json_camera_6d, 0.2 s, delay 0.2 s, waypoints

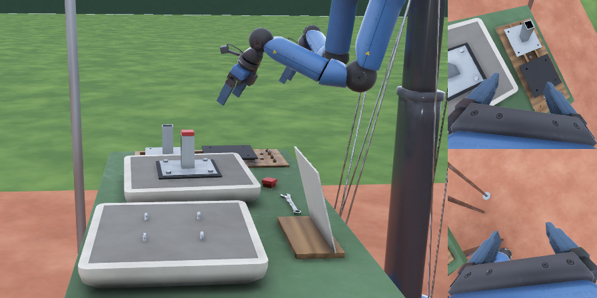R 272 -309 2669, -46 80 39, 36 -23 90, 94. L 19 -173 1994, -43 72 54, 49 -32 81, 94. Base. Camera 587, 1 -97 -25
{"right": {"position": [0.272, -0.309, 2.669], "rotation": [-0.813, -0.552, 0.184, 0.361, -0.232, 0.903], "gripper": 0.094}, "left": {"position": [0.019, -0.173, 1.994], "rotation": [-0.761, -0.611, 0.218, 0.489, -0.319, 0.812], "gripper": 0.094}, "base": [0.000, 0.000, 0.000]}

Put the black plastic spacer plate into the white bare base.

{"right": {"position": [0.231, -0.288, 2.620], "rotation": [-0.901, -0.425, 0.083, 0.159, -0.147, 0.976], "gripper": 0.056}, "left": {"position": [0.023, -0.145, 2.012], "rotation": [-0.375, -0.695, 0.613, 0.788, 0.108, 0.606], "gripper": 0.054}, "base": [0.000, -0.001, 0.000]}
